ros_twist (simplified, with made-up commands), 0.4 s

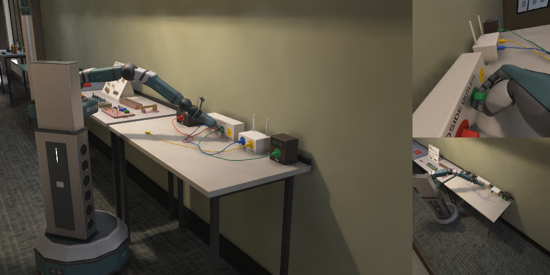R 212 -822 54, 65 -45 -62, -67 -72 -18, 8, tips 12 35 123, 15 71 126, 7 44 63. Base. Camera -1963 -1434 683, 91 29 -29, 30 -95 0

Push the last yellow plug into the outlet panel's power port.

twist: {linear: {x: -0.008, y: -0.001, z: 0.006}, angular: {x: 0.00, y: 0.00, z: 0.00}}
gripper: {position: 0.021}
thumb: {thumb_x: 0.006, thumb_y: -0.018, thumb_z: 0.004}
index: {index_x: 0.000, index_y: -0.002, index_z: -0.002}
middle: {middle_x: 0.000, middle_y: 0.000, middle_z: 0.018}
cmd_vel: {linear: {x: 0.000, y: 0.000}, angular: {z: -0.003}}
